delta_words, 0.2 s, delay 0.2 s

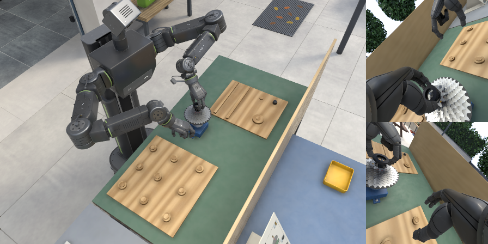R -48 1047 769, 0 100 0, 100 0 -4, 60, tips 12 3 105, 20 76 105, 5 76 105, -8 34 55, -18 33 50. L 22 1068 959, 2 100 -2, -59 3 81, 33, tips 13 -16 104, 20 -61 105, 5 -62 105, -8 -36 47, -18 -35 43. Base. Camera 1259, -3 78 63, 100 4 0

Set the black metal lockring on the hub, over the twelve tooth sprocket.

R right 0 tipaway 0 close 1t500501500i500500500m500500500r500500499l499500500 L down 13 near 1 close 15t502478495i499510498m500511497r500500500l500500500
